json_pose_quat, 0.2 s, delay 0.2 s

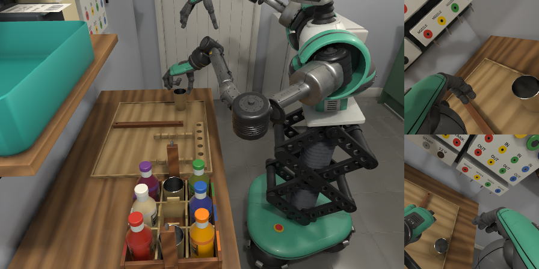R 484 -4 371, 0 0 -100, 100 0 0, 96, tips 15 -12 123, 21 106 124, 4 106 125, -13 107 122, -28 104 102. L 549 80 157, 14 -6 -99, -98 14 -15, 59, tips 15 -10 124, 23 -84 125, 6 -84 125, -10 -40 66, -21 -39 60. Base. Camera 299 1026 641, 14 -80 -58, -99 -17 0
{"right": {"position": [0.484, -0.004, 0.371], "rotation": [0.000, -0.707, -0.707, 0.001], "gripper": 0.096, "thumb": [0.015, -0.012, 0.123], "index": [0.021, 0.106, 0.124], "middle": [0.004, 0.106, 0.125], "ring": [-0.013, 0.107, 0.122], "little": [-0.028, 0.104, 0.102]}, "left": {"position": [0.549, 0.080, 0.157], "rotation": [0.036, -0.652, 0.754, -0.068], "gripper": 0.059, "thumb": [0.015, -0.010, 0.124], "index": [0.023, -0.084, 0.125], "middle": [0.006, -0.084, 0.125], "ring": [-0.010, -0.040, 0.066], "little": [-0.021, -0.039, 0.060]}, "base": [0.000, 0.000, 0.000]}

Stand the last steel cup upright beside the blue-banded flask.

{"right": {"rotation": [0.001, -0.707, -0.707, 0.001]}, "left": {"position": [0.567, -0.003, 0.134], "rotation": [0.028, -0.627, 0.775, -0.074], "gripper": 0.064, "thumb": [0.015, -0.007, 0.124], "index": [0.024, -0.087, 0.125], "middle": [0.006, -0.087, 0.125], "little": [-0.021, -0.039, 0.059]}}
